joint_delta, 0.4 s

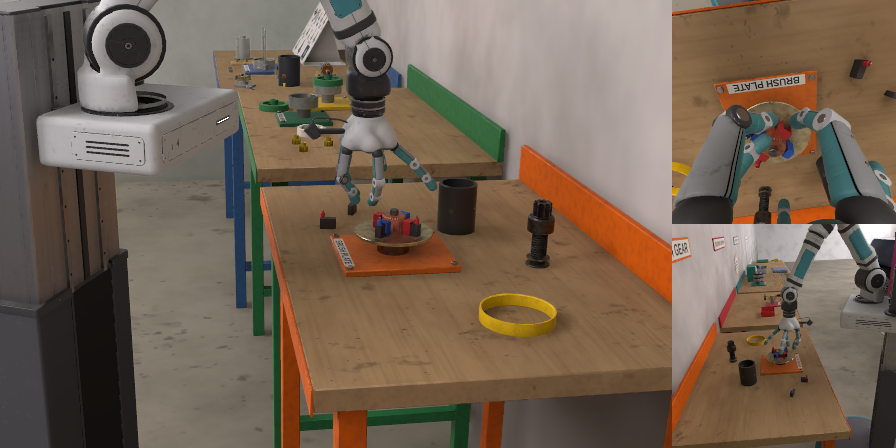R joints -35 25 127 6 26 -25, 395 250 116, 0 6 -100, 58 81 5, 157, tips 0 -26 146, 23 -7 146, 68 94 130, -69 95 129, -23 -7 147. Torso joints 862. Base. Camera 788 -1283 595, -27 91 -32, 96 29 1

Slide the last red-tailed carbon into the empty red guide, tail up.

R355516520422439944501t500500500i500500500m501501499r500500500l500500500
